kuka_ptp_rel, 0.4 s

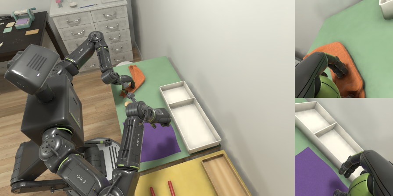R joints 103 56 -83 119 76 -79 53, 463 -181 919, 0 0 -100, 98 22 1, 32, tips 15 23 124, 23 70 125, 6 71 125, -10 40 66, -21 39 60. L joints 103 45 -107 138 59 -102 127, 389 199 796, 4 2 -100, -80 -60 -5, 44, tips 14 -18 124, 24 -76 125, 6 -77 125, -10 -41 66, -22 -39 59. Torso joints 242. Base. Camera 315 -593 1619, 15 63 -76, 96 -29 -5

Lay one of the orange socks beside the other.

L: PTP_REL {A1 -0.09, A2 0.01, A3 -0.07, A4 0.03, A5 -0.14, A6 0.02, A7 0.05}
L: GRIP(34.7)
L: SET_thumb({thumb_x 0.0, thumb_y -5.1, thumb_z -0.4})
L: SET_index({index_x 0.0, index_y 3.9, index_z 0.0})
L: SET_middle({middle_x 0.0, middle_y 5.1, middle_z 0.0})
